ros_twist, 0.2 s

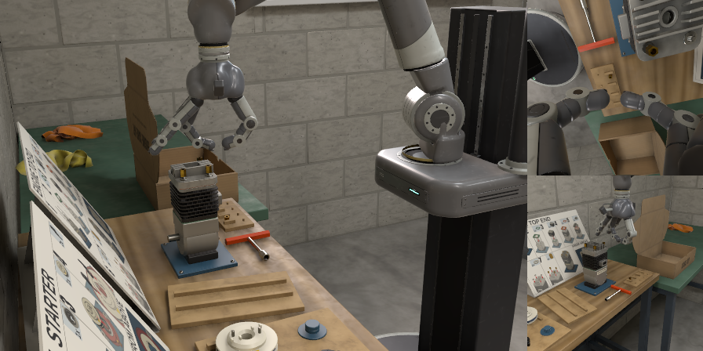R 570 -19 1045, 0 0 -100, 96 -29 0, 12, tips 0 -19 158, 30 124 157, 0 17 160, -30 123 158. Base. Camera 898 1036 1364, -35 -88 -33, -92 38 -2

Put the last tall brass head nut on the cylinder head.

twist: {linear: {x: -0.067, y: -0.121, z: -0.220}, angular: {x: -0.03, y: -0.01, z: -0.47}}
gripper: {position: 0.013}
thumb: {thumb_x: 0.000, thumb_y: 0.000, thumb_z: 0.000}
index: {index_x: 0.000, index_y: 0.000, index_z: 0.000}
middle: {middle_x: 0.000, middle_y: 0.000, middle_z: 0.000}
ring: {ring_x: 0.000, ring_y: 0.000, ring_z: 0.000}
cmd_vel: {linear: {x: 0.000, y: 0.000}, angular: {z: 0.00}}
